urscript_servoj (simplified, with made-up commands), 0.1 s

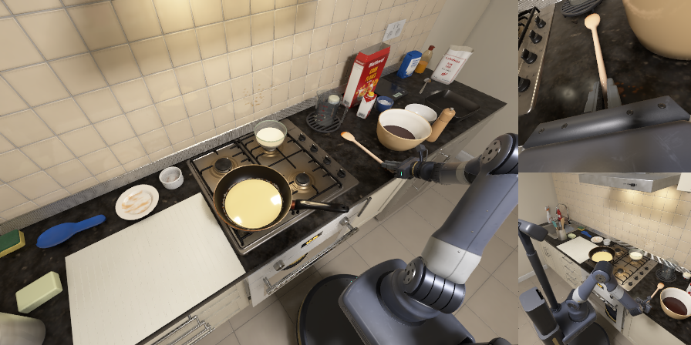R joints 56 39 100 84 46 53, 470 -322 15, 82 7 -56, 8 -100 0, 12. Torso joints 467. Base. Camera 137 483 792, 56 -29 -78, -47 -88 -1
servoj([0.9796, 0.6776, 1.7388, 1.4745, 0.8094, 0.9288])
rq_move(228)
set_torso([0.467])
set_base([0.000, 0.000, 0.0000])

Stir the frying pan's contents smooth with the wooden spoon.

servoj([0.9773, 0.6768, 1.7397, 1.4788, 0.8097, 0.9283])
rq_move(255)
